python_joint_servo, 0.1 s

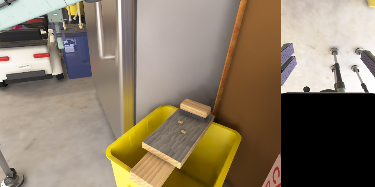R joints 27 106 -73 136 114 -90 111, 446 221 642, 0 0 -100, 0 -100 0, 120. Torso joints 346. Camera 454 -626 845, 34 81 -48, 92 -38 2
arm.servo_j([0.475, 1.856, -1.269, 2.373, 1.982, -1.566, 1.941])
arm.gripper.move(0.120)
torso.move(0.346)

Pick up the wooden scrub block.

pass
